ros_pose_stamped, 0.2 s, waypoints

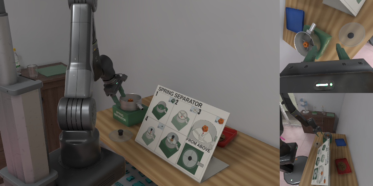R 502 189 177, 42 -10 -90, -88 -28 -38, 58. Base. Camera -568 -758 777, 74 57 -37, 61 -79 0
pose: {position: {x: 0.5020, y: 0.1888, z: 0.1771}, orientation: {x: -0.773, y: 0.595, z: -0.203, w: 0.089}}
gripper: {position: 0.0579}
base: {forward: 0.0000, left: 0.0000, turn_left: 0.000}

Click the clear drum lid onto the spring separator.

pose: {position: {x: 0.4793, y: 0.1817, z: 0.1697}, orientation: {x: -0.814, y: 0.519, z: -0.245, w: 0.083}}
